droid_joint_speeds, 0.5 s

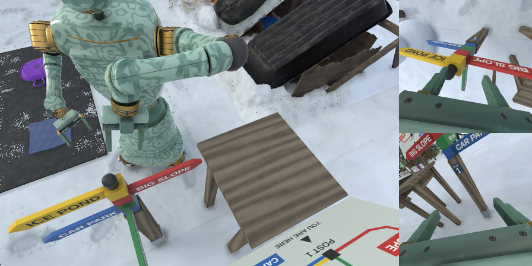R joints -38 32 4 122 -73 35 -95, 310 -215 695, 66 69 -31, 62 -73 -29, 110. L joints 135 44 -100 110 -106 89 -119, 541 148 1029, 34 -18 -92, -30 91 -29, 70. Torso joints 201. Base. Camera 849 369 1565, -56 -2 -83, -5 100 1

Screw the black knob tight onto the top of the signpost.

[0.00, 0.00, 0.00, 0.00, 0.00, 0.00, 0.00, 0.00, 0.02, 0.50, 0.09, 0.74, -0.34, -0.15, 0.69, 0.36, 0.000, 0.000, 0.000, 0.000]
